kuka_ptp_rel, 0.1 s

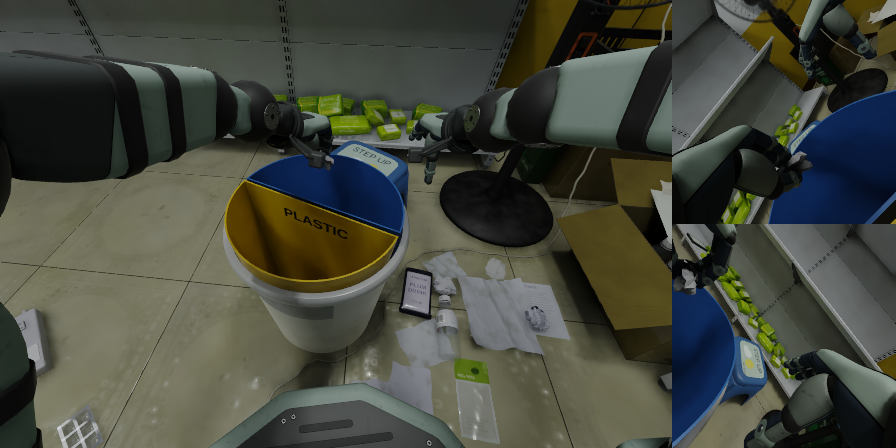R joints 166 13 10 113 13 -1 -9, 560 -210 470, 26 1 -96, 96 2 26, 81, tips 12 -10 103, 18 89 104, 3 90 105, -10 90 102. L joints 155 -11 13 92 -16 -9 -5, 579 -27 467, 20 -14 -97, -80 54 -25, 8, tips 13 -29 104, 17 -50 105, 3 -48 106, -11 -45 103. Torso joints 52. Base. Head -6 48. Camera 131 -9 783, 66 -7 -74, -10 -99 0

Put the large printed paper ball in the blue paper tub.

R: PTP_REL {A1 1.04, A2 1.80, A3 -2.27, A4 0.35, A5 -0.48, A6 -0.13, A7 -2.28}
L: PTP_REL {A1 -1.50, A2 0.40, A3 2.19, A4 0.15, A5 2.62, A6 1.28, A7 -0.99}
L: GRIP(6.4)
